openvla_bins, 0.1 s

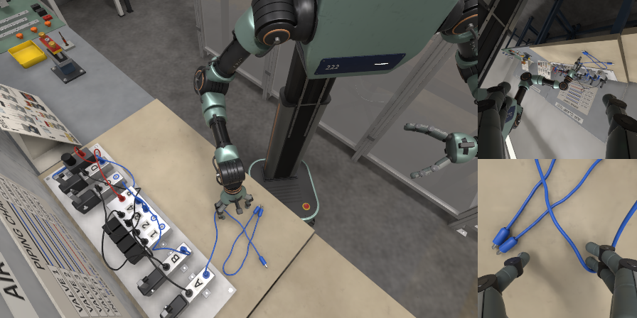R -15 188 957, 3 64 77, -94 28 -19, 80, tips 0 -49 145, 12 48 146, -12 49 146. L 526 -25 783, -94 6 34, 1 99 -16, 126, tips 0 75 145, 12 -74 147, -12 -74 147. Base. Camera 1780, 2 -51 -86

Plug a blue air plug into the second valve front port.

128 126 125 128 128 128 163 128 128 128 128 128 128 128 128 128 128 128 128 128 128 128 255 128 128 128 128 128 128 128 128 128 128 128 128
